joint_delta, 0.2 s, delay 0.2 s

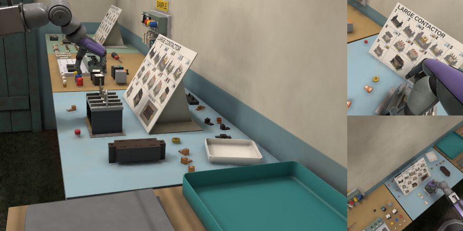R joints -17 101 59 18 -68 -11, 623 255 174, -11 16 -98, 86 50 -2, 43, tips 15 5 122, 15 90 122, 6 36 87, -8 31 78, -19 33 71. Torso joints 618. Base. Camera 987 -987 479, -6 94 -34, 99 8 5

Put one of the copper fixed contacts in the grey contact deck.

R481429484648488452484t500511500i500487501m500500500r500500500l501500500 B500500500
